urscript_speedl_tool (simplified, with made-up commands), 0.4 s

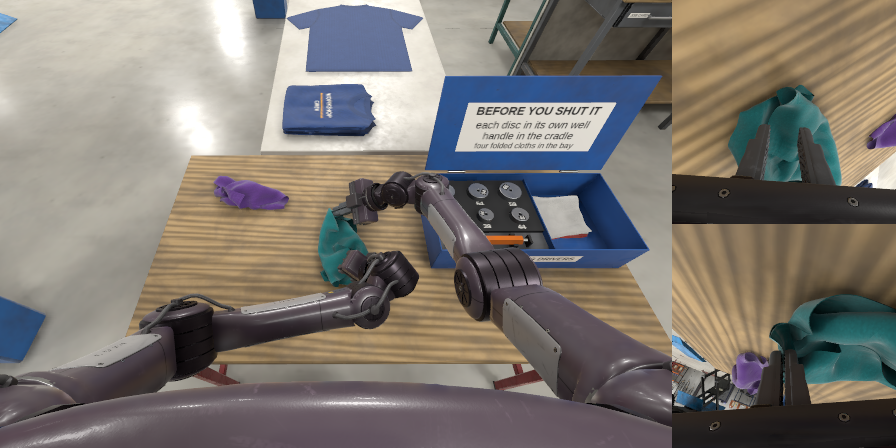R 5 695 506, -67 71 22, 11 39 -92, 2. L 32 680 311, -34 85 40, -78 -49 39, 26. Base. Head 0 56. Camera 748, 0 83 55, 100 0 0

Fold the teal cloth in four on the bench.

right: speedl(in_tool([0.000, 0.000, 0.000, 0.00, 0.00, 0.00]), a=5)
right: rq_move(247)
left: speedl(in_tool([-0.010, -0.023, -0.004, -0.29, -0.19, 0.53]), a=5)
left: rq_move(194)
set_base([0.000, 0.000, 0.000])
set_head([0.00, 0.00])
